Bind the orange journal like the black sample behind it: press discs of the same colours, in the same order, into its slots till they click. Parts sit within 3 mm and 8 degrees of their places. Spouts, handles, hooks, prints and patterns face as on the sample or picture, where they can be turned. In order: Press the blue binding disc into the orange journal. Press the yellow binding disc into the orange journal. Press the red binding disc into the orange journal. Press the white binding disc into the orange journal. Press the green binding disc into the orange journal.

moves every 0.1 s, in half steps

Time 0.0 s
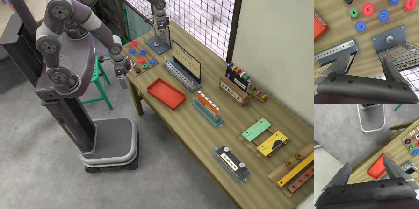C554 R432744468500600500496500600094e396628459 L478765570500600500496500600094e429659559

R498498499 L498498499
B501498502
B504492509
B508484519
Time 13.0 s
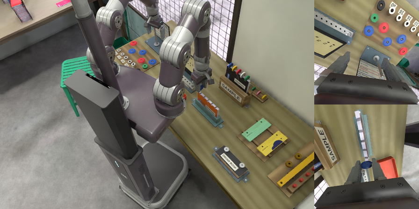C554 R526769466501600500418501442032e517643453 L467765572500600500420500561094e444659527

R500542497
R500536497
R500524497
R501516498
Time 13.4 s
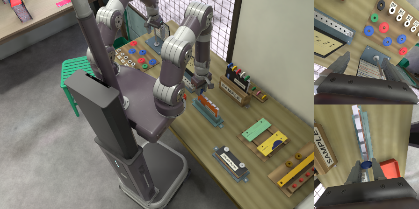C554 R526777466501600500418501442032e520650456 L467765572500600500420500561094e444659527

R500516497
R500516497
R498512499
R498508499
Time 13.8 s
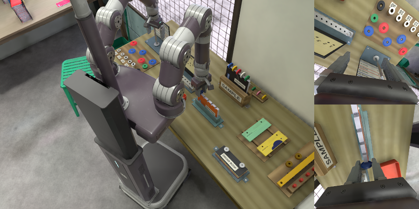C554 R527778466501600500418501443032e520652456 L467765572500600500420500561094e444659527

R498502499
R498498499
R498494499
R500490497e498494496
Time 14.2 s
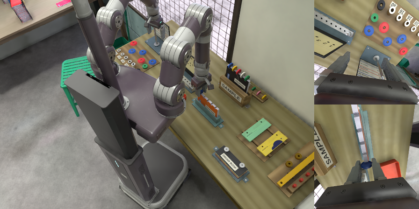C554 R527778466501600500418501442032e519652456 L467765572500600500420500561094e444659527

R500488497e497492490
hold
hold
hold
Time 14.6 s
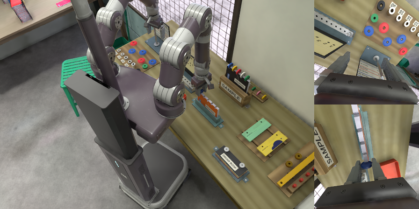C554 R527777466501600500418501442032e519651455 L467765572500600500420500561094e444659527

hold
R498502499
R498506499
R500508497
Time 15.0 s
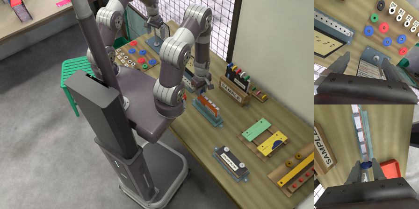C554 R526778466501600500418501442032e519652455 L467765572500600500420500561094e444659527

R500508497
R500508497
R500510497
hold
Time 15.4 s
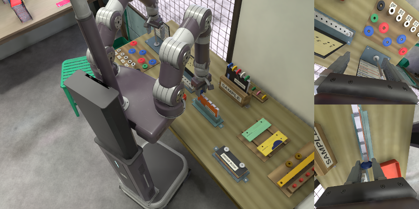C554 R527778466501600500418501443032e519652455 L467765572500600500420500561094e444660527

R500506497500500500514
hold
hold
hold
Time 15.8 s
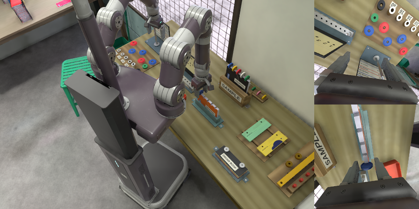C554 R527779466501600500418501443046e519653455 L467765572500600500420500561094e444660527

R497494498
R498484499
R500466500
R506438499
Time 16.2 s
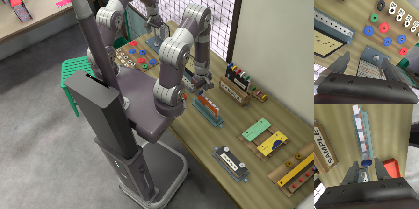C554 R527774466501600500418501442046e518650454 L467765572500600500420500561094e444659527

R513418499
R536412498501500498500
R563420501502500497500
R586440503503500495500
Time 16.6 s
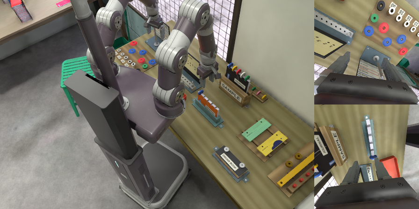C554 R536757467503600502418504443046e515638443 L467765572500600500420500561094e444659527

R603452504503498495500
R606462502505498493500
R608464503505498493500
R606468502503500492500
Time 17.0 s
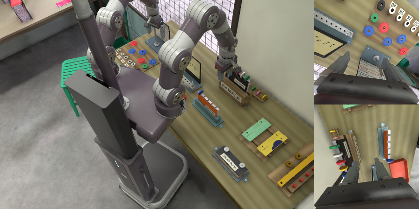C554 R558749468506600506419508442046e521636438 L467765572500600500420500561094e444660527

R611470503503500492500
R611478503503500492500
R614482502503498492500
R614488502
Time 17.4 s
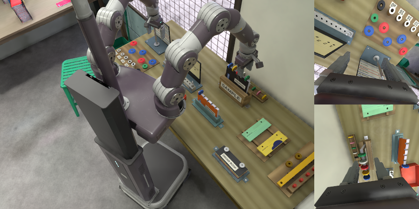C554 R581744469510599508420513441046e530640437 L467765572500600500420500561094e444659527

R614494502503500495500
R611502503
R608510503502500494500
R596530502501500496500
